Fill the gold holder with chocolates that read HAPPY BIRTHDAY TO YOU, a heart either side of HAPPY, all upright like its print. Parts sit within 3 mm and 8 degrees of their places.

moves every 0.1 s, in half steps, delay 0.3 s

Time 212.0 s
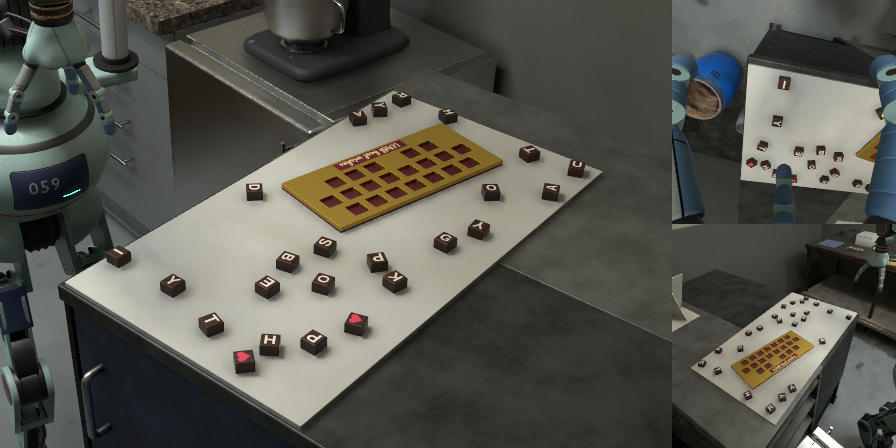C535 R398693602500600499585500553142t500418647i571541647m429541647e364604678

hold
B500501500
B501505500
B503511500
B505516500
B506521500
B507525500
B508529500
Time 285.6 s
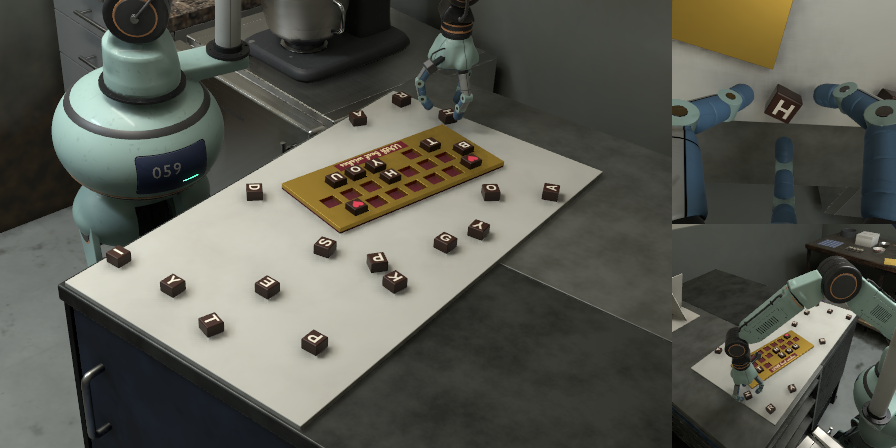C535 R556746715500600500458500591058t500463647i532518647m468519646e482637711

R502514502t500511500i490494500m510494500
Rt500504499i496497499m504498499
Rt500503500i497498500m503498500
Rt500503499i496498499m503498499
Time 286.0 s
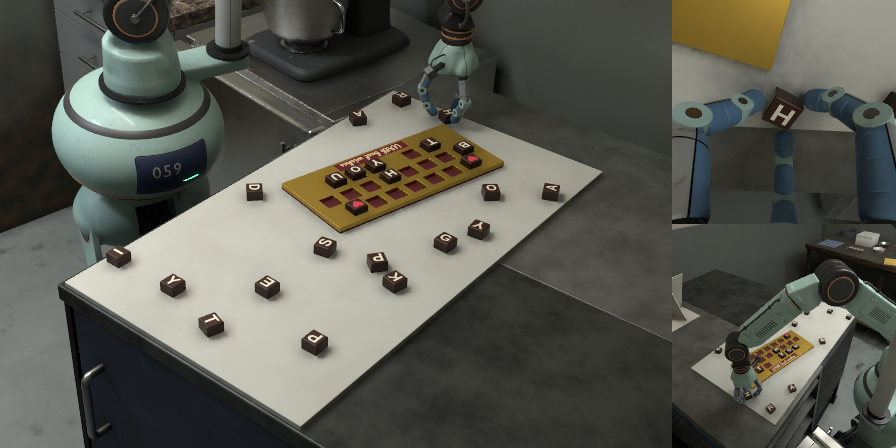C535 R557750716500600500458500591037t500475647i523513647m476514647e484639712

Rt500505498i494497497m505497498
Ri494497497
Rt500505498i494497497m506497497
R500498500i494497498m506497498
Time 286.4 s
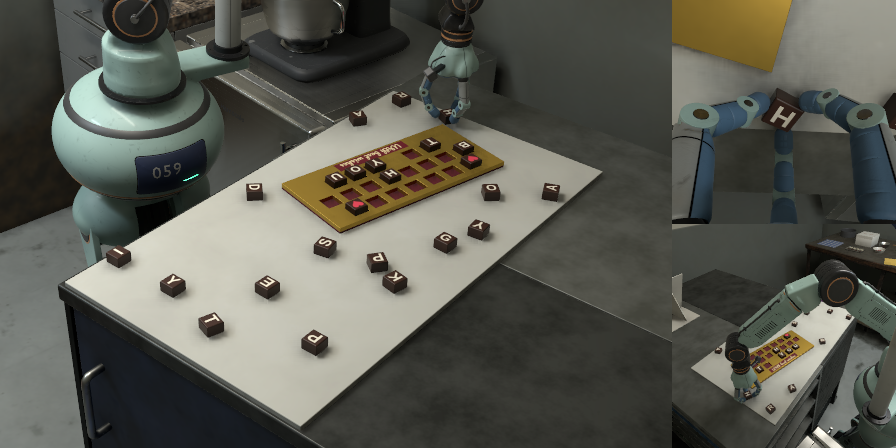C535 R557750716500600500458500591030t500478647i520511647m479512647e484639712

R500486500t500504499
R500470498500502500500
R499452486500510500500
R498446470500522500500
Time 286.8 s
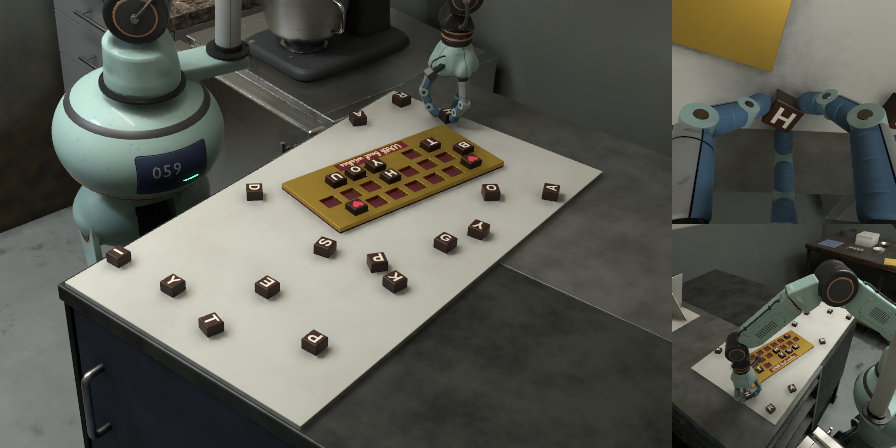C535 R557750716500600500458500591029t500479646i520511646m479511646e484639712

R498456446502540500500
R496472424502556502500
R497488408500568502500
R496498402500574502500
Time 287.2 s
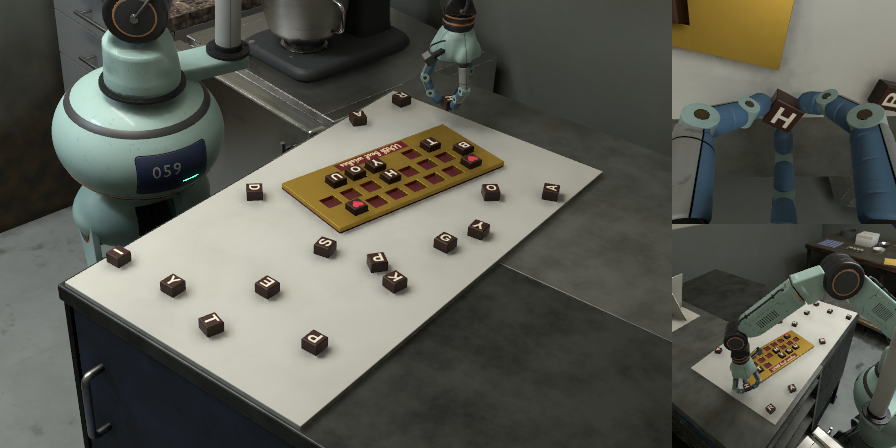C535 R556740712500600500469500595029t500479646i520511646m479511646e481635710

R496502398500576502500
R494502398500574502500
R494506400500574502500
R495512406500570502500
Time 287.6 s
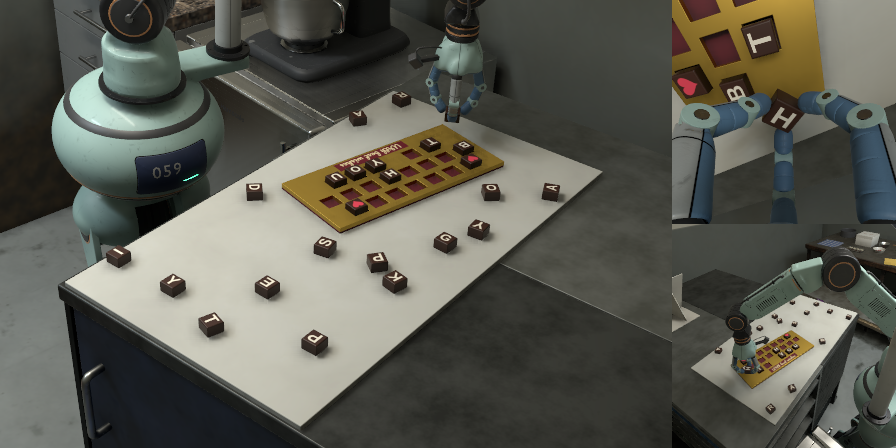C535 R555737692500600502521498598029t500479646i520511646m479511646e479634701

R496522424498556502500
R497530442498542502500
R499526468498526500500
R499518486
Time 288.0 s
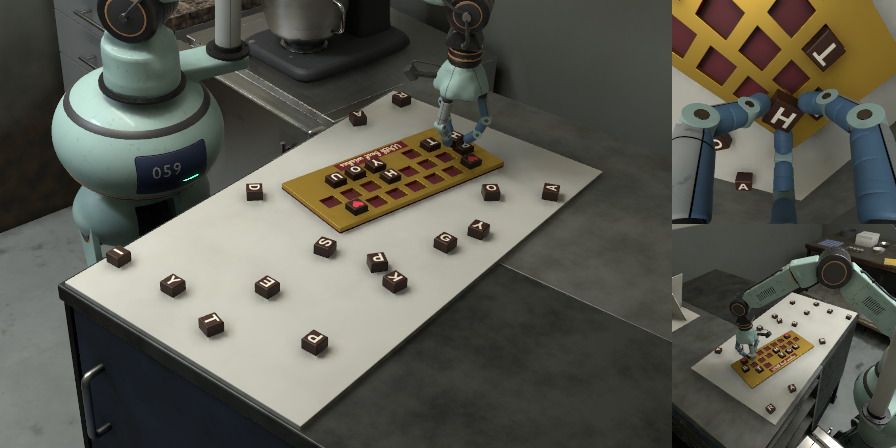C535 R554739671499600503568498574029t500479646i520511646m479511646e479637691

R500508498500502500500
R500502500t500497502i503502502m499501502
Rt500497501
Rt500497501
